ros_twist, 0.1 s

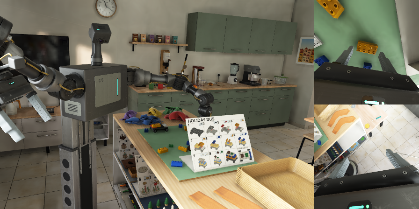R 456 -672 490, 49 27 -83, 40 -91 -6, 110. L 544 498 59, 0 0 -100, 19 -98 0, 75. Base. Camera 975 -1013 702, -45 85 -26, 88 48 5

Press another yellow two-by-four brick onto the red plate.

right_twist: {linear: {x: 0.000, y: 0.000, z: 0.000}, angular: {x: 0.00, y: 0.00, z: 0.00}}
right_gripper: {position: 0.110}
left_twist: {linear: {x: 0.000, y: 0.000, z: 0.000}, angular: {x: 0.00, y: 0.00, z: 0.00}}
left_gripper: {position: 0.075}
cmd_vel: {linear: {x: 0.000, y: 0.000}, angular: {z: 0.00}}
